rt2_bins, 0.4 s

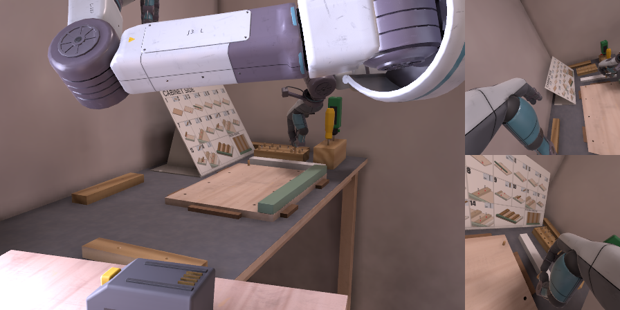R 743 -223 939, 2 1 -100, 90 -43 1, 0, tips 24 46 133, 28 67 136, 9 55 83. L 734 279 1313, 0 0 -100, -87 49 0, 119, tips 21 14 152, 30 -130 154, 6 -130 154. Base. Camera -450 855 1259, 80 -56 -21, -57 -82 0

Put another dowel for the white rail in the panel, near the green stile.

0 110 135 110 127 128 115 255 128 128 128 127 129 129 128 128 127 128 128 128 128 128 128 0 128 128 128 128 128 128 128 128 128 128 128 128
